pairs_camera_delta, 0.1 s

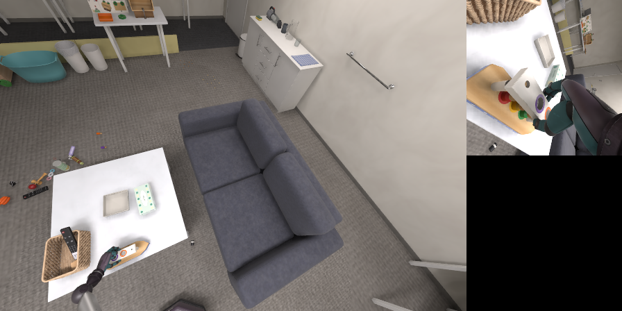R -737 642 996, 32 25 92, -44 -82 37, 46, tips 16 17 124, 24 78 125, 7 77 125, -10 43 56, -22 42 51. Base. Camera 1864, 16 -47 -87

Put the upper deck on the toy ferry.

position x=-1 y=+3 z=+5 grip=-15 thumb thumb_x=+2 thumb_y=+35 thumb_z=-10 index index_x=-1 index_y=-14 index_z=-3 middle middle_x=-1 middle_y=-20 middle_z=-6 ring ring_x=-1 ring_y=+0 ring_z=+0 little little_x=+1 little_y=-1 little_z=+1 | base forward=+0 left=+0 turn_left=+0.0
